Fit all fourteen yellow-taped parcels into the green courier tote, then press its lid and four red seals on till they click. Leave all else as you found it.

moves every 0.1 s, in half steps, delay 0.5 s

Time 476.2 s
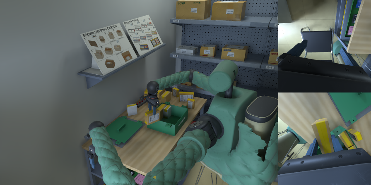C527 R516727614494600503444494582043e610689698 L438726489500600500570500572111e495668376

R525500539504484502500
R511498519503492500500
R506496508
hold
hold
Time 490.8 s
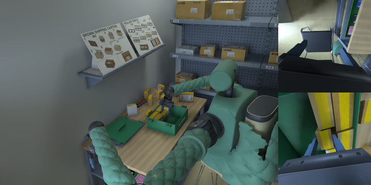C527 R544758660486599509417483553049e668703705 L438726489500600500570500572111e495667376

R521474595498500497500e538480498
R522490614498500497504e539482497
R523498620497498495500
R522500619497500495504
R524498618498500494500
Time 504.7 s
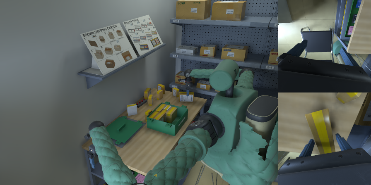C527 R610760748500600500519500598056e722692691 L438726489500600500570500572111e494667376

R502482499
R502462499
R502430499
R502406499
R500388497
R497388492
R487402475501492502500
R475424454501484502500
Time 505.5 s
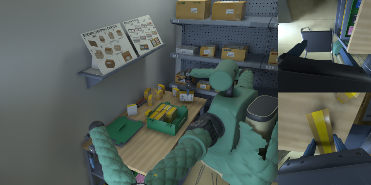C527 R610756748500600500519500598055e723691691 L439726490500600500570500572111e495667376

R461452427502478503500e484490509
R451480410502474503500e484494509
R445494401502470503500e476500512
R444500400502468503500e473502514
R444500400502468503500
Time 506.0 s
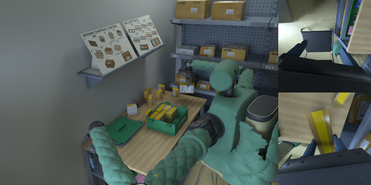C527 R608731744499600500515500599055e722687691 L439726489500600500570500572111e494667376

R445498401502468503500
R444500400502468503500
R444500400502470503500
R445498401502470503500
R444498400504468502500
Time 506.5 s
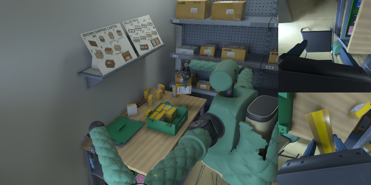C527 R595727722497600503491497600055e719686693 L438726489500600500570500572111e494668376

R446500399505468504500e438504524
R446500399505468504500e431502524
R447498400504468502500e427504525
R445498401504468502500e414510524
R445500401504470502500e406508522
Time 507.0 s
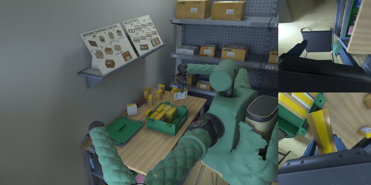C527 R580728697494600504464494593055e708688698 L438726489500600500570500572111e494668376

R447500400504470502500e402508520
R447498400504470502500e398508518
R447496403505470504500e392506513
R449500406505470504500e395506510
R453498413506472501500
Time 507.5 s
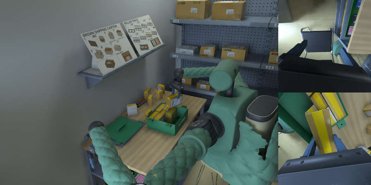C527 R566728671491599507440489579055e689689704 L438726489500600500570500572111e494667376

R467498435503480500500
R480498458501486502500
R493498480
R500496493
R503496498500500500500
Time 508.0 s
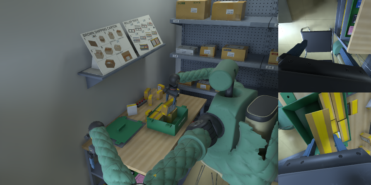C527 R551729647487599508421485560055e663690707 L438726489500600500570500572111e495667376

hold
R502496499
hold
hold
hold
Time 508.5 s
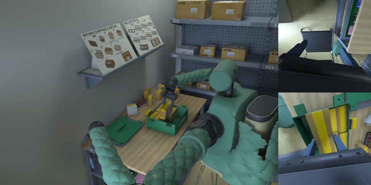C527 R547729639486599508417484553055e656691707 L438726489500600500570500572111e495667376

hold
hold
R506496501
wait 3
R502510499
R502526499
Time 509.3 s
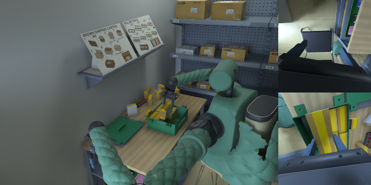C527 R547729639486599509417484553055e656691707 L438726489500600500570500572111e495667376

R503550500
R503566500
R504578499e502540496
R503578500501500502500e502538496
R501574502e499534496
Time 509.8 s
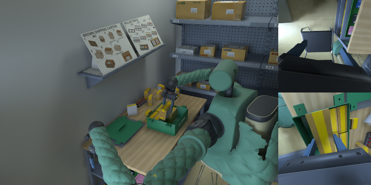C527 R547732639487599509416484553055e656692707 L438726489500600500570500572111e495667376

R498564504
R497544502
R498528501500500500510
R501510502500500500506
R503500500
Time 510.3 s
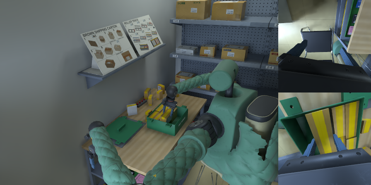C527 R547751639486599509417483553055e658701706 L438726489500600500570500572111e495667376

hold
hold
hold
hold
hold
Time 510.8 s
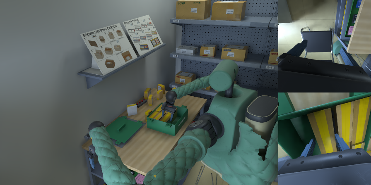C527 R546759639486599509416484552064e658705706 L438726489500600500570500572111e495667376

R503484500
R503464500
R501438502
R498422504500502500500
R481424518497506500500
R462444536496512498500
R443468557496520498500e464482501
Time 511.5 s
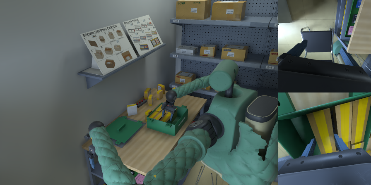C527 R546756639486599509417484553061e658704706 L438726489500600500570500572111e495667376

R430488571494524499503
R425498575493526497500
R424498576493526497500
R424498576496526498500
R425498575496526498500e438500492
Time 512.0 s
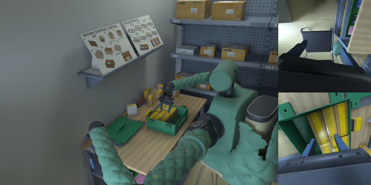C527 R539740646488599508421486560061e653696706 L438726489500600500570500572111e494668376

R425498575496526498500e438496492
R424498576496526498500
R422500577498528497500
R424498576498528497503
R424498576498526497500
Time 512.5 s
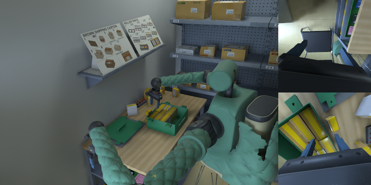C527 R520741664492600505435491575064e644697706 L438726489500600500570500572111e495667376

R424498576498526497500e421498478
R426498572498526497500e417490475
R433498564499524498500
R450498550499518498500
R470496533500510500500
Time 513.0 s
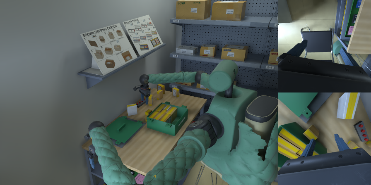C527 R498741685497600502456497590067e625697702 L438726489500600500570500572111e495668376

R487498519
R497498507503502500500
hold
hold
hold
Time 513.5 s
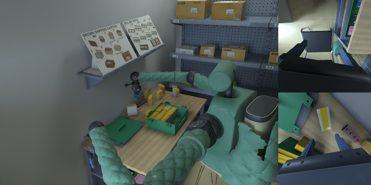C527 R483741700500600499473501596067e610695698 L438727489500600500570500572111e495668376

hold
hold
R495506496
R485516493
R470534489
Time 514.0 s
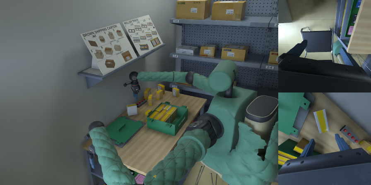C527 R482741701500600501474499596067e609695698 L438726489500600500570500572111e495668376

R461548490
R463560489498498501500
R474564491e459528477
R488554494e470526482
R497534500e478520486
R503514500e483514490
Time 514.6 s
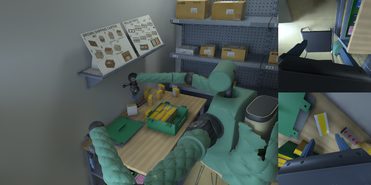C527 R477746699500600500474500596067e603698695 L438726489500600500570500572111e495668376

hold
R502496499
R502498499500500500464
hold
hold
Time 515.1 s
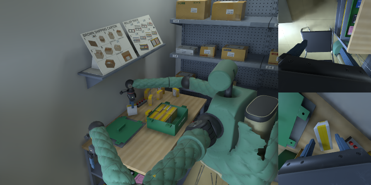C527 R472760698500600500473500596067e600703692 L438726489500600500570500572111e495667376

hold
hold
hold
hold
hold
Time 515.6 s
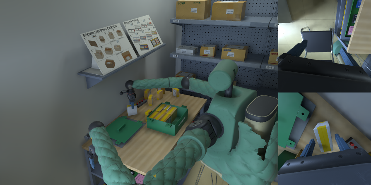C527 R472760698500600500473500596053e599703692 L438726489500600500570500572111e495667376

R503480500
R503458500
R503424500
R503400498
R505382497e486448498
R511384492500498500500e487444499
R532402475501492502500
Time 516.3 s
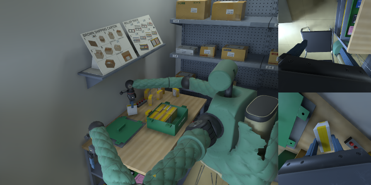C527 R472757698500600500473500596043e600701693 L438726489500600500570500572111e495667376

R554432455502488503500
R574466438502482503500
R586486427502478503500e560508523
R590500422501478502500e565510523 Le485504510
R592502418502478503500e560510519
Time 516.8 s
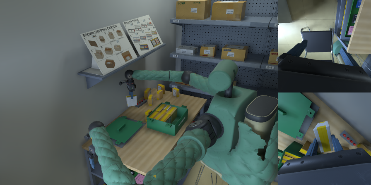C527 R475731696499600500470499596043e602689695 L438727489500600500570500572111e495668376

R590506420501476502500e559516517 Le485516510
R592500418502476503500e560512516
R593502420502476503500e552514512
R591500421502476503500e551510510
R591500421503476500500e542506507
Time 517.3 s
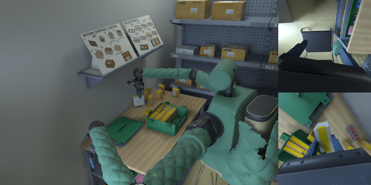C527 R495727678496600503455495589043e620690702 L439727489500600500570500572111e495667376

R591504421503478500500e542506507
R589502421504478502500
R590502420504478502500
R590502420504478502500
R590502420504476502500
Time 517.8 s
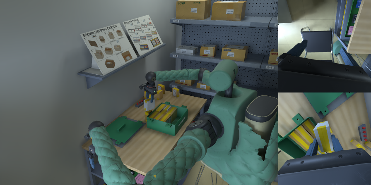C527 R517728657492600505437491577043e636691705 L438726489500600500570500572111e495667376

R588502424504478502500e523500501
R583502427504478502500e517498500
R565502442503484500500e507500500
R541502464500490500500e502504499
R522500482
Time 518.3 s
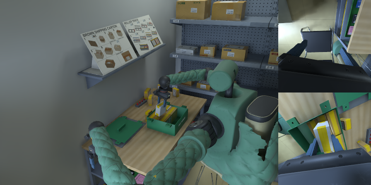C527 R539728637488599508424486563043e647692706 L438726489500600500570500572111e495668376

R511498492500498500500
hold
hold
hold
hold
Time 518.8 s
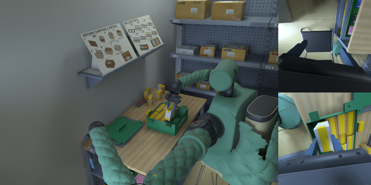C527 R553729625486599508417484553043e650691707 L438726489500600500570500572111e494667376

hold
R503510500
R502528499
R502552499
R503568500
R503578500
R503580500
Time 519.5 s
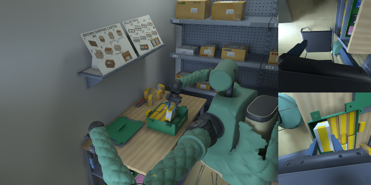C527 R553729624486599509417484553043e650691707 L438726489500600500570500572111e495667376

R499572498
R495562496
R493546497e490524497
R496526498501498502510
R500512500500498500506
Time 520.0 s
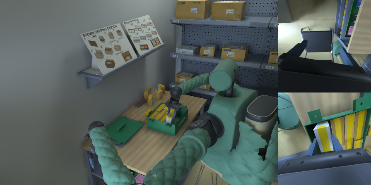C527 R553748625487599508417484553043e652702706 L438726489500600500570500572111e494667376

R502502499500500500500
R503500500
hold
hold
hold
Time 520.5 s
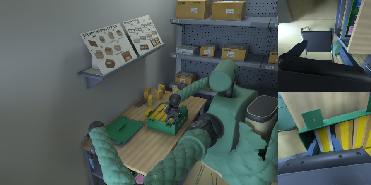C527 R551758624486599509416484552049e651708705 L438726489500600500570500572111e495668376

R503480500
R503462500
R502434503
R504418509498504501500
R504424534498512501500
R503446564496520501503
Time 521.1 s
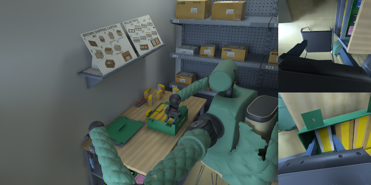C527 R551759624487599509416484552049e651708705 L438726489500600500570500572111e494668376

R504472593494530499500e564480504
R504490610493536500500e572484501
R505496619494538502500e568492496
R504498614496536501500e562500498
R503496615496538501500e548498495
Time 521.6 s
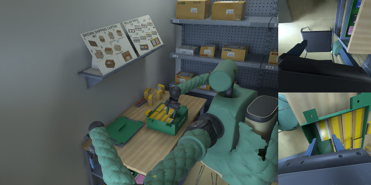C527 R552741631487599508421484559049e656699706 L438726489500600500570500572111e494668376

R503498615494538499503e541500496
R506498616494538499500e537496496
R506498616496536501500
R504498614496538501500
R504496617497538500503
